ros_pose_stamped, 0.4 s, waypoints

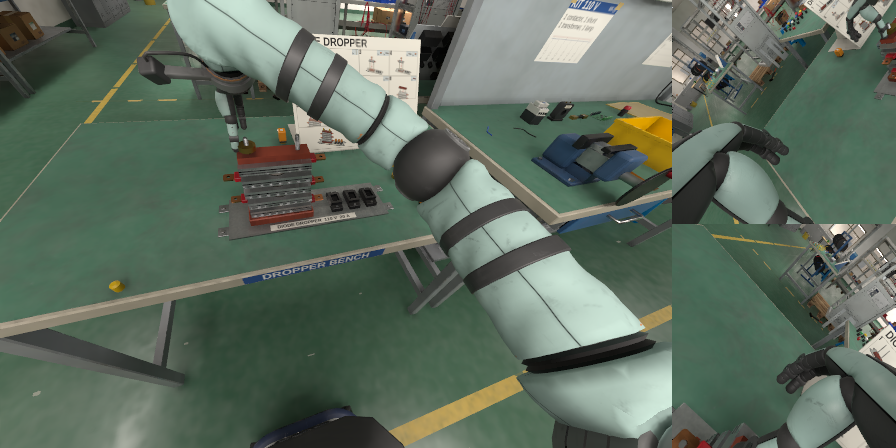R 658 12 176, -1 0 -100, 100 -1 -1, 65, tips 21 -3 104, 20 74 105, 6 74 105. L 468 374 320, 0 0 -100, -98 21 0, 72, tips 12 3 105, 21 -82 105, 5 -82 105. Base. Camera 235 -23 396, 60 -26 -76, -29 -95 10
right_pose: {position: {x: 0.6575, y: 0.0124, z: 0.1760}, orientation: {x: -0.709, y: -0.705, z: 0.003, w: 0.001}}
right_gripper: {position: 0.0650}
right_thumb: {thumb_x: 0.0214, thumb_y: -0.0033, thumb_z: 0.1038}
right_index: {index_x: 0.0204, index_y: 0.0744, index_z: 0.1053}
right_middle: {middle_x: 0.0057, middle_y: 0.0743, middle_z: 0.1050}
left_pose: {position: {x: 0.4685, y: 0.3737, z: 0.3200}, orientation: {x: 0.630, y: -0.777, z: 0.002, w: 0.001}}
left_gripper: {position: 0.0725}
left_thumb: {thumb_x: 0.0125, thumb_y: 0.0031, thumb_z: 0.1045}
left_index: {index_x: 0.0205, index_y: -0.0821, index_z: 0.1054}
left_middle: {middle_x: 0.0050, middle_y: -0.0820, middle_z: 0.1055}
base: {forward: 0.0000, left: 0.0000, turn_left: 0.000}

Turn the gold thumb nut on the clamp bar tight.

right_pose: {position: {x: 0.6471, y: -0.0108, z: 0.1751}, orientation: {x: -0.705, y: -0.709, z: 0.000, w: 0.000}}
right_gripper: {position: 0.0535}
right_thumb: {thumb_x: 0.0136, thumb_y: 0.0085, thumb_z: 0.1049}
right_index: {index_x: 0.0204, index_y: 0.0746, index_z: 0.1053}
left_pose: {position: {x: 0.4690, y: 0.3723, z: 0.3203}, orientation: {x: 0.635, y: -0.773, z: 0.000, w: 0.001}}
left_gripper: {position: 0.0724}
left_thumb: {thumb_x: 0.0124, thumb_y: 0.0035, thumb_z: 0.1045}
left_index: {index_x: 0.0205, index_y: -0.0829, index_z: 0.1054}
left_middle: {middle_x: 0.0055, middle_y: -0.0821, middle_z: 0.1054}
base: {forward: -0.0005, left: 0.0000, turn_left: -0.001}
